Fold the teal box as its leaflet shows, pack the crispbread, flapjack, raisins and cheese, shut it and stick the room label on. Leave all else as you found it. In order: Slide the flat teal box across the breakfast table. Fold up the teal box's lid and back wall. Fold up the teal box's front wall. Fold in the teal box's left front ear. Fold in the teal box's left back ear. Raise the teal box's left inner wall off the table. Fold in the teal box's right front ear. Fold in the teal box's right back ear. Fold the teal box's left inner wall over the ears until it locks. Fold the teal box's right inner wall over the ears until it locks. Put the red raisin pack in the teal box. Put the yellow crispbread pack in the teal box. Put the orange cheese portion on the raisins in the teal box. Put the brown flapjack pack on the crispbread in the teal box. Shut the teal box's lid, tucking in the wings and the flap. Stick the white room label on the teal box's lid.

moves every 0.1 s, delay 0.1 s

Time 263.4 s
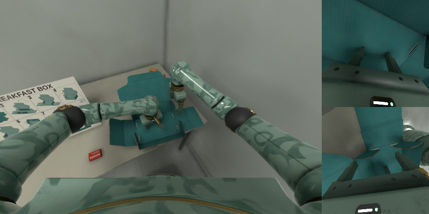C555 R520633344503600491527490404110e567587297 L486656325500600501410500457060e421585298 E500554

R500501502
hold
hold
R503499494501500501500
R506498487
R505504490498500500500
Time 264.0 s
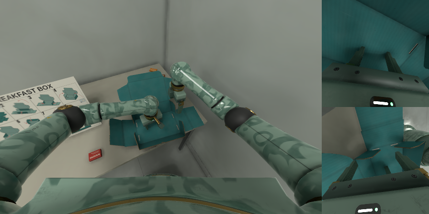C555 R521633343502600492527492404110e570588296 L486656325500600501410500457060e421585298 E500554

R502510496494500499500
R501509494
R504503488498500499500
R506501483499500499500e511506493
R506502483498500499500
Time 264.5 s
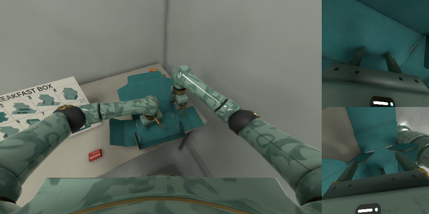C555 R523635338504599487527487405110e572590294 L486656325500600501410500457060e421585298 E500554

R505503484496500499500
R505504484495500499500
R505505484495500499500
R505507485
R503509491503499501500
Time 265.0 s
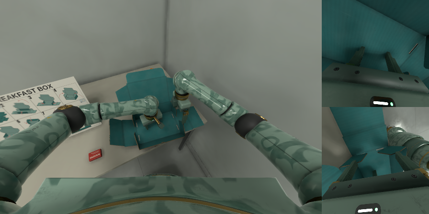C555 R525636329505598482527481405110e577591292 L486656325500600501410500457060e421585298 E500554

R501510497508500503500
R500508503506500502500
R499506507501500500484
R498507509498500499500
R497508509498500499481
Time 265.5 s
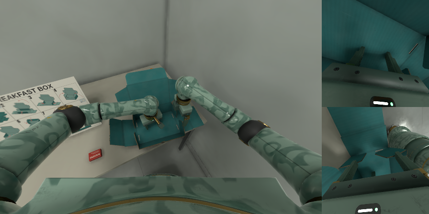C555 R526638328503599490528489404095e579594289 L486656325500600501410500457060e421585298 E500554

R498509508500500500500
R498508508503500501483e494509494
R498511509507500502500
R498509508510500503485
R499510505
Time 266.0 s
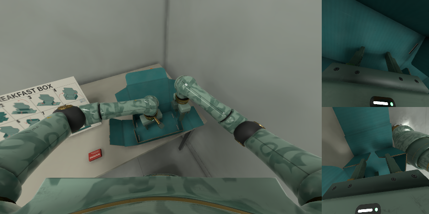C555 R525640332501600496528496404042e576598286 L486656325500600501410500457060e421585298 E500554

hold
R500506502500500500500
hold
hold
hold
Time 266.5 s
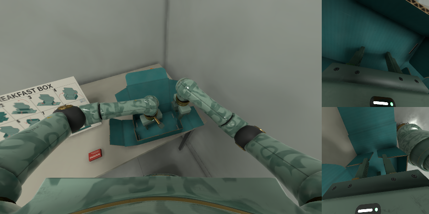C555 R524641333499600500528500404040e577598285 L486656325500600501410500457060e421585298 E500554

R500507502
hold
R500508501
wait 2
R501509500496500498495
R501509499493500497490
R501509499492500497500
R501507499492500498500
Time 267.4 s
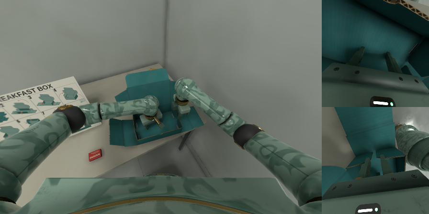C555 R525642332502600494528493404029e575597287 L486656325500600501410500457060e421585298 E500554

R501507498493500498500
R501507498495500498500
R500507499497500499500
R500507500498500499497
R500507500
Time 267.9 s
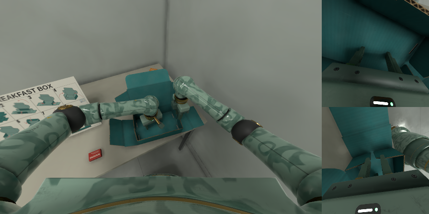C555 R525642331504599486527486405028e574595289 L486656325500600501410500457060e421585298 E500554

hold
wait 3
R500506500500500500503
R500507500
R500508500
hold
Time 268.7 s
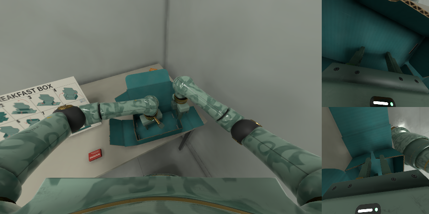C555 R525642331505599486527486405026e574595289 L486656325500600501410500457060e421585298 E500554

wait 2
L497483497499501500500
L494464493499502500500
L493449493500503499500
R501508499500500500500 L489449491500503500506
L475456490
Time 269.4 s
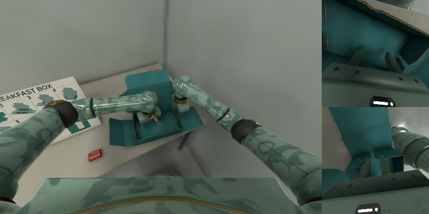C555 R525642331505599486527485405026e574595289 L483641322500600501408501460060e413575301 E500554

L460468487499502500500
L451477485499503500500
L447483485
L446489486499502501500
L444494485499503501500
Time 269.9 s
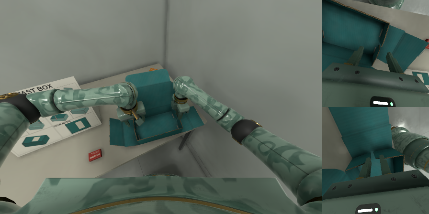C555 R525642331504599486528485405026e574595289 L461627315501600501407501463066e390566292 E500554

L443498485
L443500485499502500500
L444500485499502500500
L446502486499503501500
L452512488499503501500
